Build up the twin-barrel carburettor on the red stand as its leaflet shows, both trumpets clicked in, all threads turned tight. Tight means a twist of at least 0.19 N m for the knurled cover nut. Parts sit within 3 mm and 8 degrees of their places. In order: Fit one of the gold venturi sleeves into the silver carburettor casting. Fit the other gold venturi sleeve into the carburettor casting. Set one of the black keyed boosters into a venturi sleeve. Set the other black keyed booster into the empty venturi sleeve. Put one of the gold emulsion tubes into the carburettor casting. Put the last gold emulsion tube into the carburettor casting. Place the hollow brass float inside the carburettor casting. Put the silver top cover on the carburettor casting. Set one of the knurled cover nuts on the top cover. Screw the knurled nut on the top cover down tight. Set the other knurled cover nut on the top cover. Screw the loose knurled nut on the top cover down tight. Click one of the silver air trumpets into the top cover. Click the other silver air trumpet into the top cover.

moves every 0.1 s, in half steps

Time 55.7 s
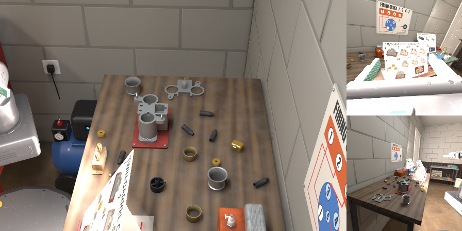C541 R387663452582507444447473420110e360594551

R502500500500500500460
R516508504502498502460
R537522511503494505460
R562538521505490507464
R581550526507486509500
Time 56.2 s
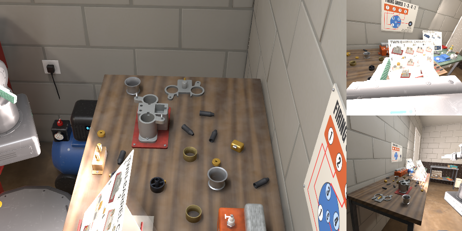C541 R397669455585512448453473416064e356594551

R591554529507484511500
R595556529509484511500
R595558529509482511500
R595558529509482511500
R593558529509484511500
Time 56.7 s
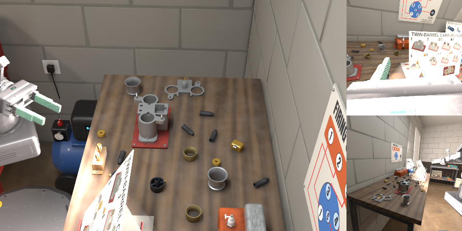C541 R420682462589522461467476409064e349591534

R593558529509484511500
R593558529509482511500
R595558529509482511500
R595556529509484511500
R593556531509484511500
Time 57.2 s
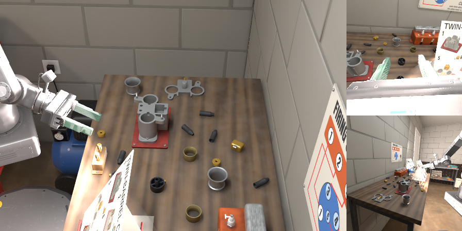C541 R448699470591536479485481403064e362592510

R591556531509482511500
R593556531507482511500
R593556531507484511500
R591556531509484511500
R591554529509484509500
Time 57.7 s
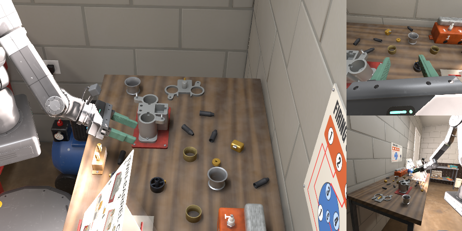C541 R472715478589546496502487401064e385600497

R589554529509484509500
R589554531509484511500
R589554531509484511500
R587554530507484511500
R585552528507484511500
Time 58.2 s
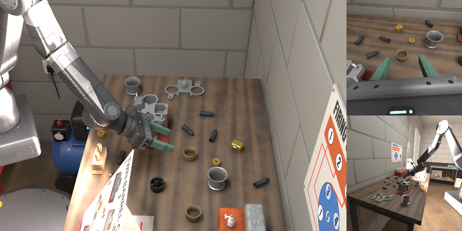C541 R497730486583555513518496402064e408611494

R571542524507486509500
R550530519505490507500
R525516512
R507504505
hold
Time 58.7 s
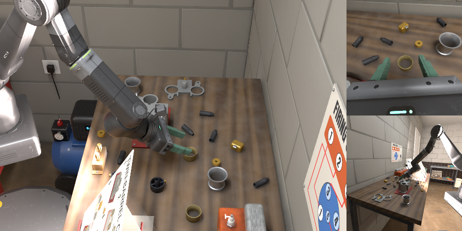C541 R507736489579558519524500403064e418619495

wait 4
R496496501
hold
hold
hold
R506514503
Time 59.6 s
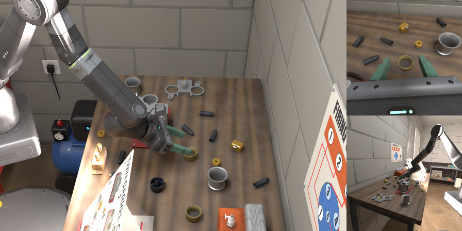C541 R507736489579558519524500403064e418619495

R512528504
R516534504
R514528504
R512526504
R510522503
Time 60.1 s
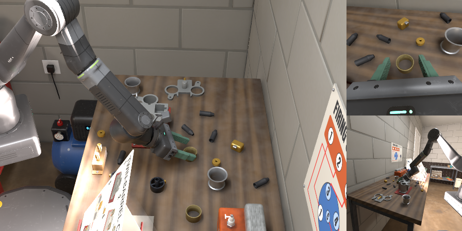C541 R511744490579558519524500403064e424625493

hold
hold
R496498499
R498500500500500500460
R498498502500500500460
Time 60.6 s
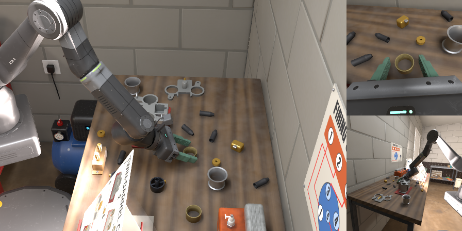C541 R511746490579558519524500403064e426627493

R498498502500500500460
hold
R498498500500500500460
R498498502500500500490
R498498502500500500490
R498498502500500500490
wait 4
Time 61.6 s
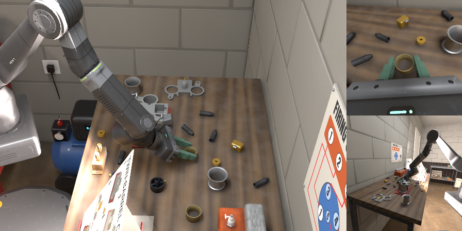C541 R511746490579558519524500403042e426627493

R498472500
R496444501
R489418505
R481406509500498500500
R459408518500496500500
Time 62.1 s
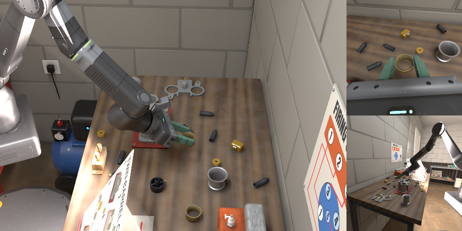C541 R510730491579558520524500403042e416616498

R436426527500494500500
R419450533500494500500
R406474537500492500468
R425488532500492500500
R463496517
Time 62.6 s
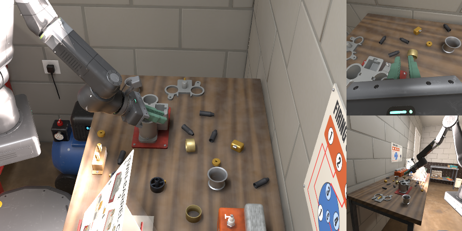C541 R489718499578558524530500405006e399604504

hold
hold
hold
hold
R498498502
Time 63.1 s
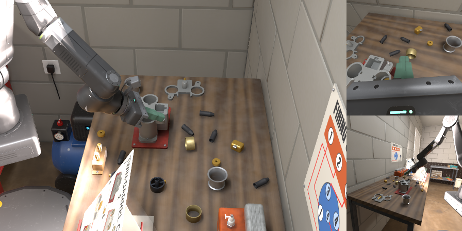C541 R489719499578558525530500405000e399603504

hold
hold
hold
B507503500
B520508500
B534513500
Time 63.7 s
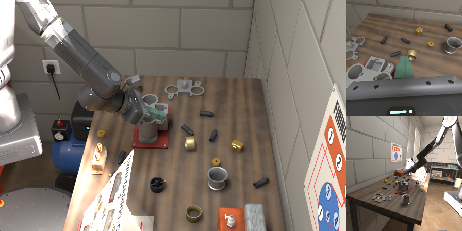C541 R491718501578558525530500405000e401603507

B541515500
B539515500
B528511500
B513505500
hold
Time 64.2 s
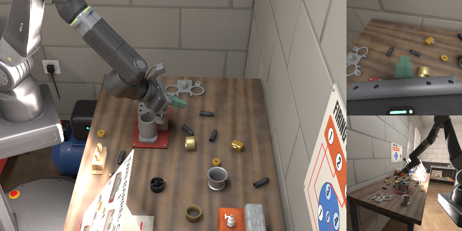C541 R505719514577558525530500405000e414603519

hold
hold
hold
hold
hold
